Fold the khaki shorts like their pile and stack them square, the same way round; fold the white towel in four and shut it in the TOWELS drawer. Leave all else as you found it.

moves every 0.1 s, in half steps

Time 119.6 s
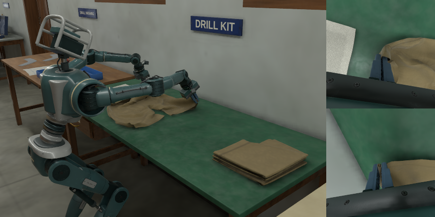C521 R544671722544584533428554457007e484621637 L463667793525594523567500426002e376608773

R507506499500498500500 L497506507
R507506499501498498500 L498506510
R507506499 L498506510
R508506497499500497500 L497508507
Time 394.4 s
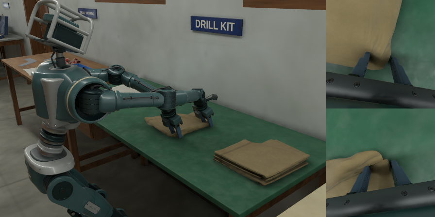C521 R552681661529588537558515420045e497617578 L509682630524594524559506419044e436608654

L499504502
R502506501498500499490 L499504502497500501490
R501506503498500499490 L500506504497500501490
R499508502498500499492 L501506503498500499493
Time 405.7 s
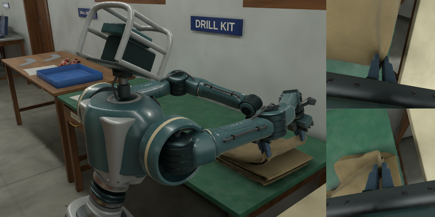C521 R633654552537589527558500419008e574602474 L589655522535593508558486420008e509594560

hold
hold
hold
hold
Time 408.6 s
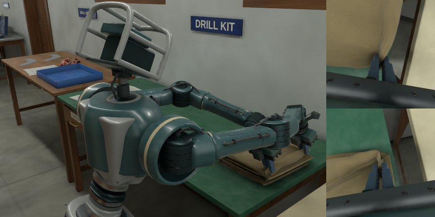C521 R636667548537588528559501419013e576609469 L592669519535593513558490419012e513603552

R502502501
hold
R499502502500500500511 L499502502500500500511
hold
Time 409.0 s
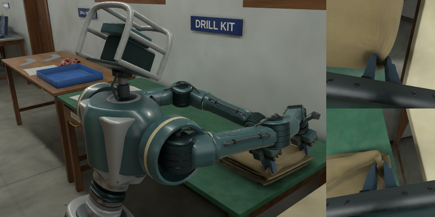C521 R636667548537588528559501419015e576609469 L592669519535593513558490419019e513603552

hold
hold
R500500500498500499505 L499502502500500500505
hold
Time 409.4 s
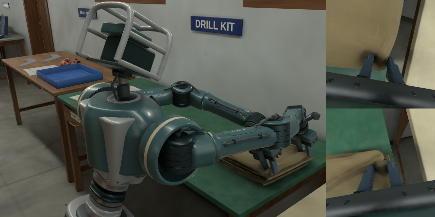C521 R636667548537588528559501419030e576609470 L592669519535593513558490419029e513603552

hold
hold
hold
R497494501497502503504 L497494503498500504505
R496486498494502504508 L492482503498498506509
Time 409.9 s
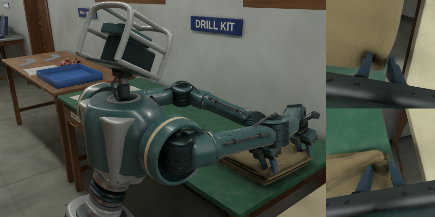C521 R636666548537589526558500418039e575608470 L592668519533594512558490419039e513603552

R494466498 L488462503
R492446494500500500503 L486444503499500502503
R492436494 L485434504
R492440494 L486438503
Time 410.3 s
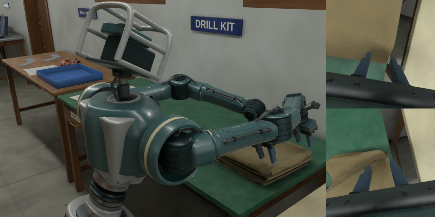C521 R634655547537590525558500419042e576603468 L588656519532594512558490419042e511597555

R493452497 L490450502e492466508
R494466498 L493466501
R498482499 L497482501
R500494500500500500503
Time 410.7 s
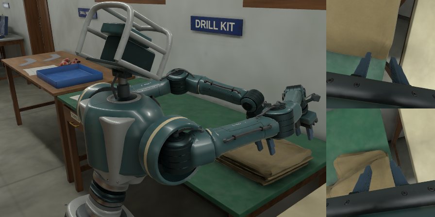C521 R633649546536590525558499418042e576599467 L587649520532594512558490419042e510592557

hold
hold
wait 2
R500502496500506504500
R499502493501514507508
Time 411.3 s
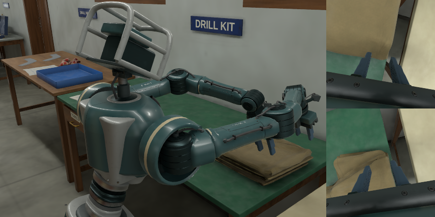C521 R633649546536590525557500418045e576599467 L587649520532594512558490419042e510592557

R497502488502522510500
R496500485504528510511
R498500484503530512500
R498502484503530512507
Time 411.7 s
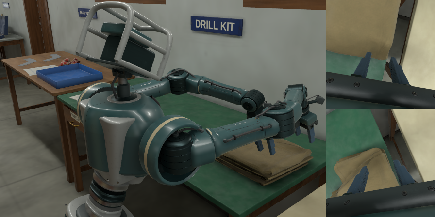C521 R632649543533592520539506408058e576598467 L587649520532594512558490419042e510592557

R496502483505530513500
R494502482505530513505
R496500483503530514500
R496500483503528512506
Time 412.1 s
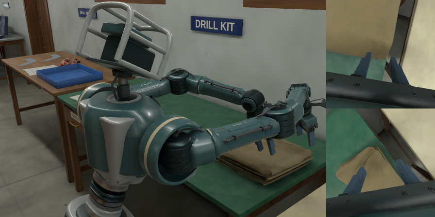C521 R631649540528594517519512403070e576598467 L587650520532594512558490419042e510592557

R496502485505528513500
R496502483505530513506
R496502485503530512500
R496502485503530512504
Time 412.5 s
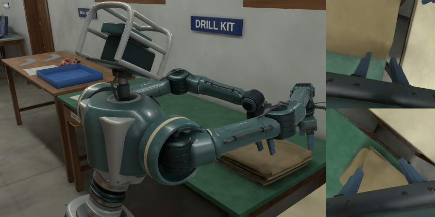C521 R631649536522597515493516402082e577598465 L587650520532594512558490419042e510592557

R494508484502530512500
R493512482498532510505
R492514483496532509500
R492514483498530510504
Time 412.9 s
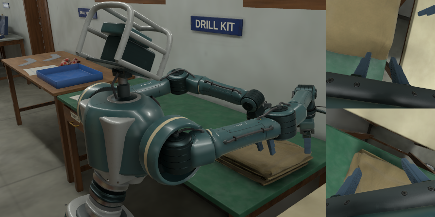C521 R629652532517598510468515406091e577599465 L587650520532594512558490419042e510592557

R491514485498530510500
R490514483498532510504
R489514485498532510500
R492514483496530509504
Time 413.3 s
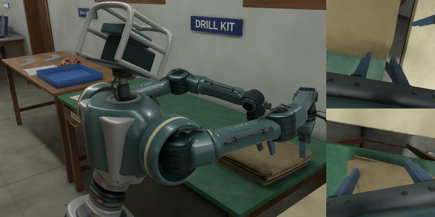C521 R627655529511599505446510416099e577600465 L587650520532594512558490419042e510592557

R492514483496530509500
R492514483498530510504
R492514483498532510500
R491514485498530510500
